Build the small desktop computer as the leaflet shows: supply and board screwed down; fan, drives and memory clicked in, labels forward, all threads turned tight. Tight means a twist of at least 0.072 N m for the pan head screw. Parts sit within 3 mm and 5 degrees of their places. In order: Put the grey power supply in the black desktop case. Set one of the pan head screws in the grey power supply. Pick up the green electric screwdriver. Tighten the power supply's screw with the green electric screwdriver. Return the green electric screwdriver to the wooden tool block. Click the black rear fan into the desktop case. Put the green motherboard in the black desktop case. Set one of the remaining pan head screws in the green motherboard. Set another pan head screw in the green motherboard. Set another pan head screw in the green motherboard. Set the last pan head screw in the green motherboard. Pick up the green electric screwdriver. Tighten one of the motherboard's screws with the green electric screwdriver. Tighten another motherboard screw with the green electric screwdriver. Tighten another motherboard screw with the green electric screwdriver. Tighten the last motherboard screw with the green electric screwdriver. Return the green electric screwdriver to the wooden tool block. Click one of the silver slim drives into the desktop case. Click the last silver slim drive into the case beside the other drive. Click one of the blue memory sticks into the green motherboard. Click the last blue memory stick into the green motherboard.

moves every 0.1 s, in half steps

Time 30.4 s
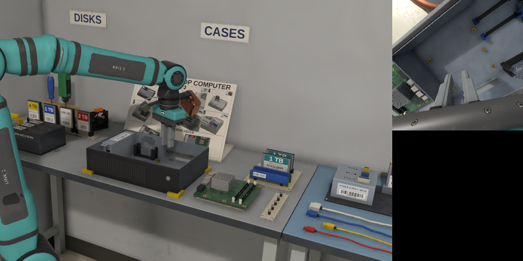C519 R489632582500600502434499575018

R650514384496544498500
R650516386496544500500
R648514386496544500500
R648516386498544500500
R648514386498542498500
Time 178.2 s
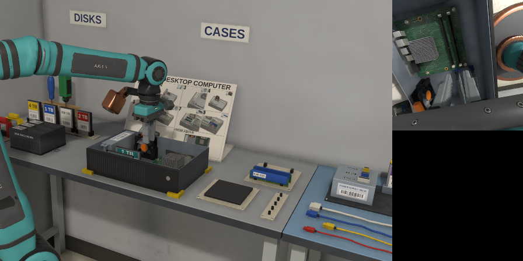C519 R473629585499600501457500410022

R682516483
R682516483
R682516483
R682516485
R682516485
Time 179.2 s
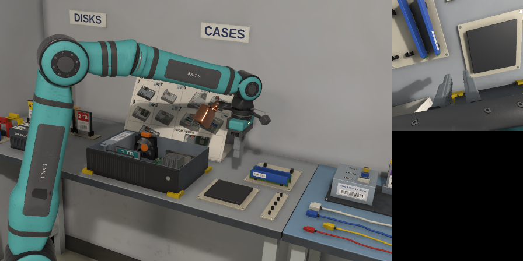C519 R548636580499600500457500410022

R653528489
R615536491
R577538494
R539528495
hold
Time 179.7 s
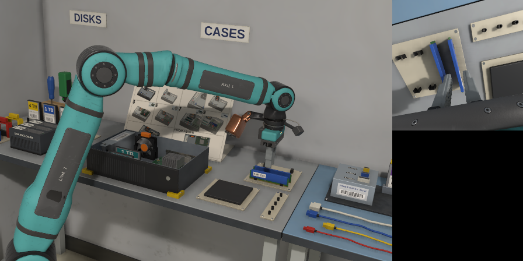C519 R571643579499600500457500410022

hold
R498498500
hold
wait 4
R496496500
hold
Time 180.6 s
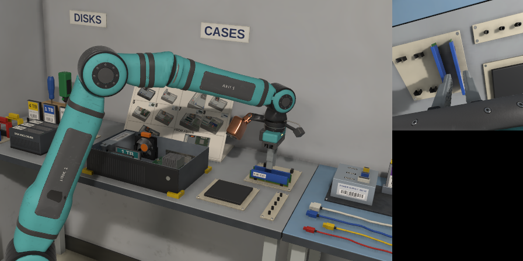C519 R571644579500600500457500410022

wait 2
R498498498
hold
R498504498
R498516498
R498530498
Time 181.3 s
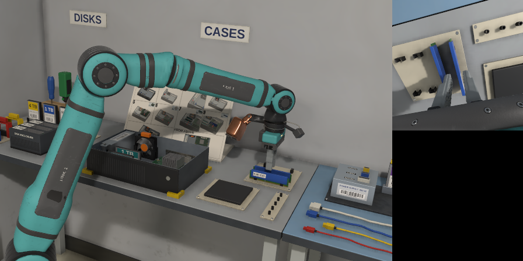C519 R571646579500600500457500410022

R498540498
R498540498
R498536498
R498528498
hold
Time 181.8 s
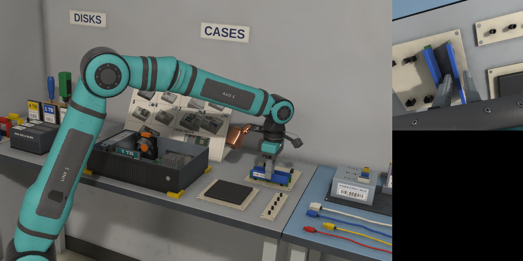C519 R571654579500600500457500410022

hold
hold
R498496498500498500478
hold
hold
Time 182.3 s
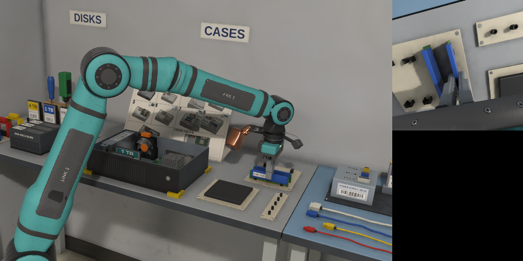C519 R571654579500600500457500410006

hold
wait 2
R498476498
R496452498
R488422499
R472406500
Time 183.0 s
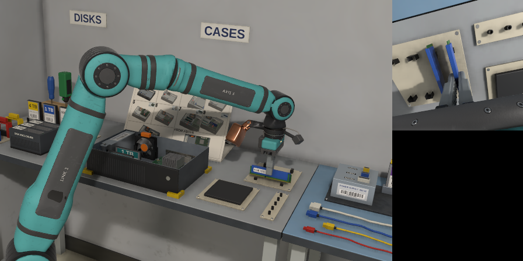C519 R571648579500600500457500410006

R434406503
R393414505
R355432508
R335448508
R325462510500502500500
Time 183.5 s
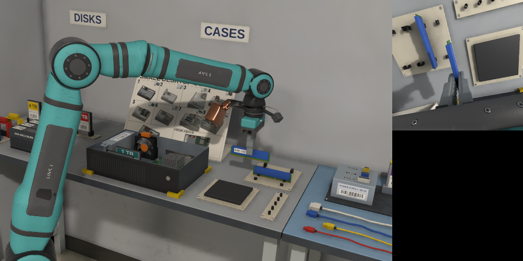C519 R550633580500600500457500410006

R321470509
R319472509
R321472509
R321472509
R323474509
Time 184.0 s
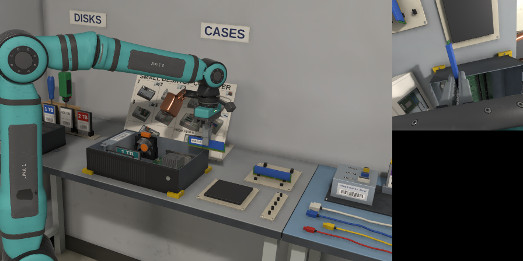C519 R514627582501600500456500410006

R331482508
R347494507
R383518504
R421542504
R460570501
